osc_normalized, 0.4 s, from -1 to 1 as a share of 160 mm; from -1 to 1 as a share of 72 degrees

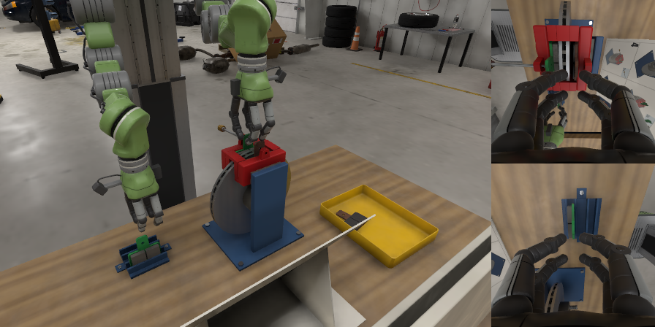R 588 -283 137, 0 1 -100, -100 0 0, 18, tips 18 -17 146, 18 17 147, -18 17 147, -18 -17 147. L 663 -33 322, 0 0 -100, 100 -1 0, 15, tips 18 16 146, 18 -16 146, -18 -16 146, -18 16 146. Base. Camera 1199 -417 640, -71 49 -51, 57 82 0

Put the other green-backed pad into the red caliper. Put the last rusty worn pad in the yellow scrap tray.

[-0.006, -0.024, -0.041, 0.000, 0.000, 0.000, 0.72, 0.000, 0.000, 0.000, 0.000, 0.000, 0.000, 0.000, 0.000, 0.000, 0.000, 0.000, 0.000, 0.000, 0.000, 0.000, 0.000, 0.000, 0.000, 0.75, 0.000, 0.000, 0.000, 0.000, 0.000, 0.000, 0.000, 0.000, 0.000, 0.000, 0.000, 0.000, 0.000, 0.000, 0.000]
